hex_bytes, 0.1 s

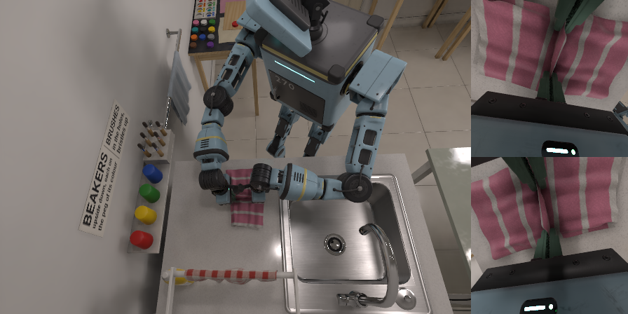R -128 1049 341, 25 97 -1, 3 -1 -100, 4. L -37 1050 344, -16 99 -1, -4 0 100, 3. Base. Camera 1975, -10 89 45, 99 11 0

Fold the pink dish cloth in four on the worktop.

80580C7CD800800800F788098017CD7FD7F0803F7A800800800
